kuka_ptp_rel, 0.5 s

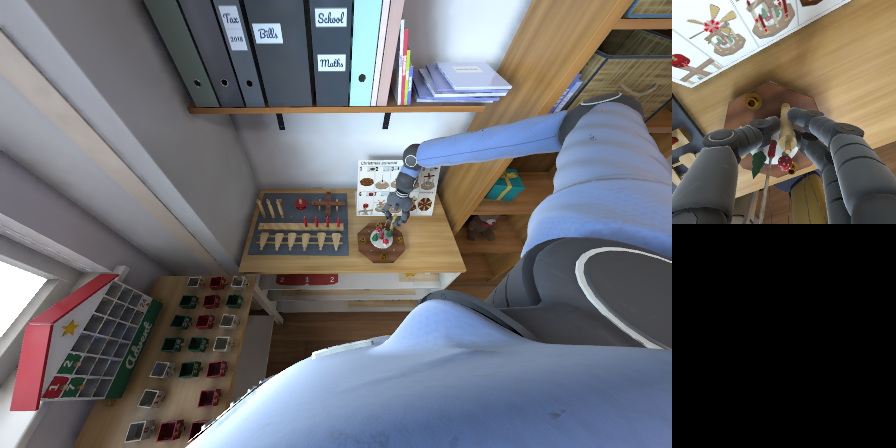R joints 81 66 -116 99 -56 -9 -98, 627 -552 122, 1 -1 -100, -78 -62 0, 5, tips 0 -15 177, 15 13 178, -15 12 178. Torso joints 934. Base. Head -23 53. Camera 125 -39 980, 55 -23 -80, -39 -92 0

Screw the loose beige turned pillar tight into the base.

PTP_REL {A1 -3.13, A2 0.46, A3 4.52, A4 -0.55, A5 -2.00, A6 -0.52, A7 50.93}
GRIP(0.0)
SET_thumb({thumb_x 0.0, thumb_y 1.8, thumb_z -1.1})
SET_index({index_x 0.0, index_y -1.2, index_z -0.6})
SET_middle({middle_x 0.0, middle_y -1.2, middle_z -0.2})
